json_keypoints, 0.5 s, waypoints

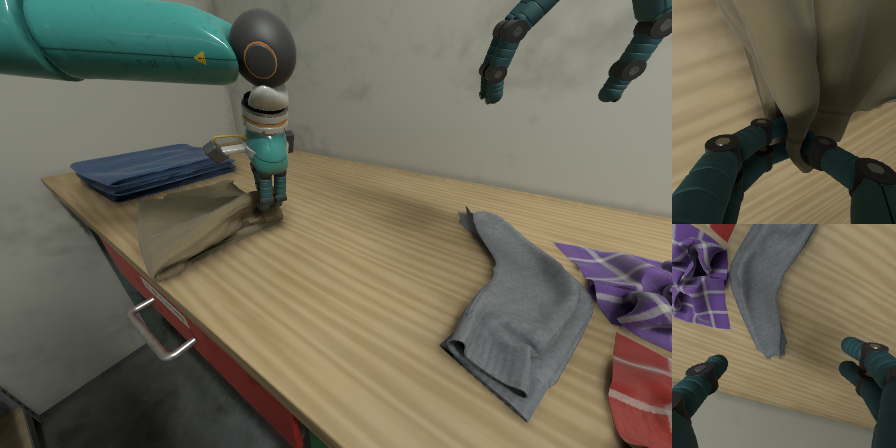R 559 33 1060, 16 7 -98, -43 91 0, 99, tips 0 -59 145, 12 58 147, -12 57 147. L 441 388 876, 15 34 -93, 37 85 38, 1, tips 0 19 144, 12 0 145, -12 2 144. Base. Head 35 30. Camera 182 52 1061, 71 50 -50, 57 -82 0
{"right": {"points": [539.9, 23.6, 1178.3, 584.0, -21.5, 1060.1, 533.3, 86.6, 1060.2], "thumb": [0.0, -58.9, 145.4], "index": [11.5, 57.6, 146.7], "middle": [-11.5, 57.4, 146.7]}, "left": {"points": [423.6, 346.6, 987.5, 445.1, 396.8, 880.2, 437.5, 379.2, 872.4], "thumb": [0.0, 18.6, 143.7], "index": [11.5, 0.0, 145.1], "middle": [-11.5, 1.7, 144.1]}, "base": [0.0, 0.0, 0.000], "head": [0.610, 0.523]}

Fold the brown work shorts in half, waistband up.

{"right": {"points": [540.0, 23.6, 1178.2, 584.1, -21.5, 1060.0, 533.4, 86.6, 1060.1], "thumb": [0.0, -59.3, 145.3], "index": [11.5, 58.0, 146.7], "middle": [-11.5, 57.8, 146.6]}, "left": {"points": [420.0, 310.0, 975.5, 446.3, 362.8, 870.5, 438.2, 346.5, 862.2], "thumb": [0.0, -9.1, 129.7], "index": [11.5, 21.6, 131.7], "middle": [-11.5, 20.5, 132.3]}}
